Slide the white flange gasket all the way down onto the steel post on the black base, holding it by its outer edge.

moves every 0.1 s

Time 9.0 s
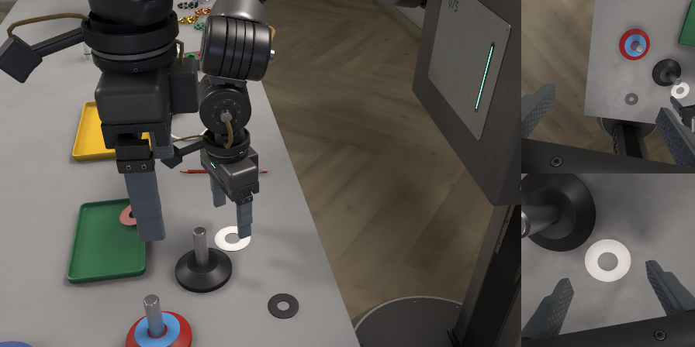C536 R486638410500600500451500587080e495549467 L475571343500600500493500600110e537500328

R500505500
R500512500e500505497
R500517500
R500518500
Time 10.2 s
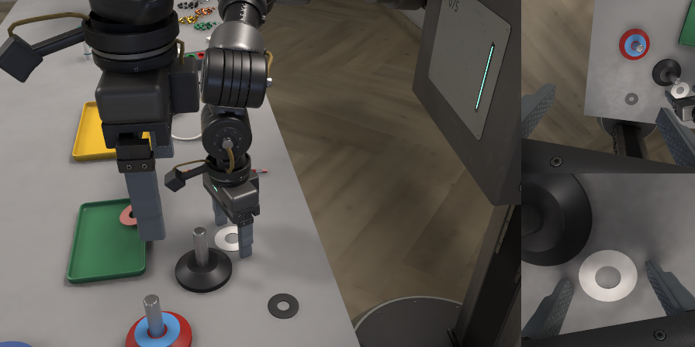C536 R486649410500600500451500587078e494556466 L475571343500600500493500600110e537500328

R500501500500500500460
R499501501500500500460
R500501500500500500490
R500501500500500500490
R500501500500500500490
hold
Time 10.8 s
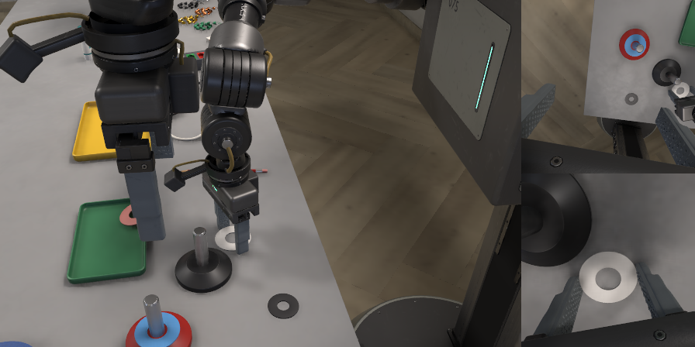C536 R486649410500600500451500587059e494556466 L475571343500600500493500600110e537500328

hold
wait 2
R501495500
R501487500
R500476500500500501500
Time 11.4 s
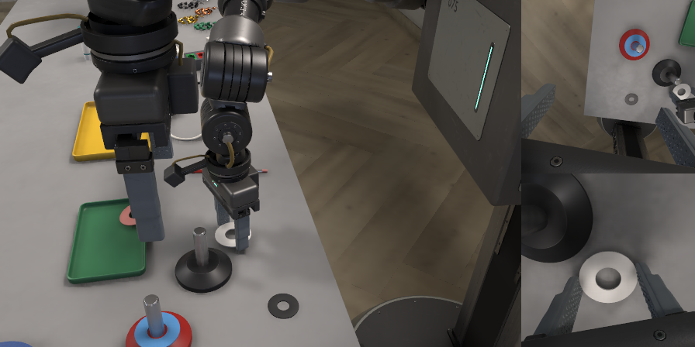C536 R486645410500600500451500587059e494555466 L475571343500600500493500600110e537500328

R500468500499500501500
R499458499499500502500e504469506
R499452498499500502500e507464504
R497449495499500502500e513455500
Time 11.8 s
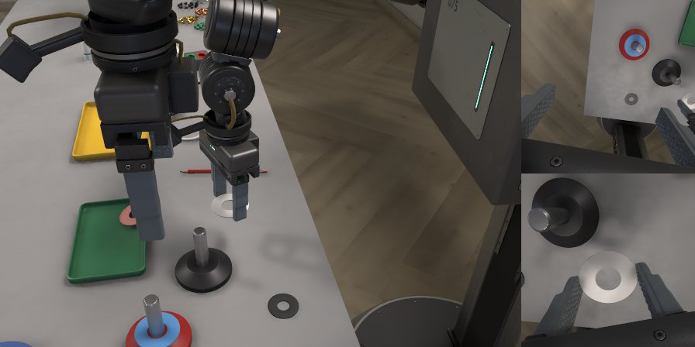C536 R485628409497600498451500587059e496543468 L475571343500600500493500600110e537500328

R495453490499500502500e515460495
R488470478499500502500e515478481
R482489468499500502500
R480506466499500502500
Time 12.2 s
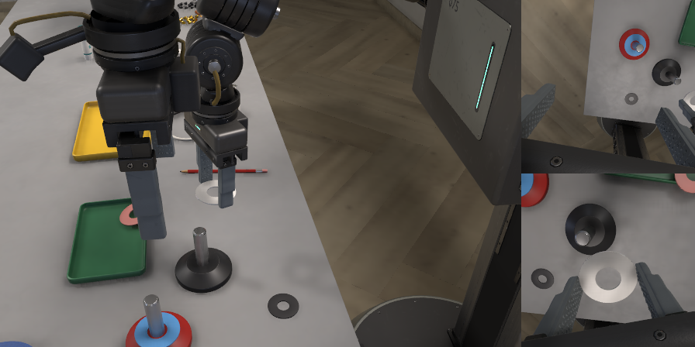C536 R481617402495600497451500587059e502533461 L475571343500600500493500600110e537500328

R482513470499500502500
R487514479498500503500
R492510487498500503500
R496505494
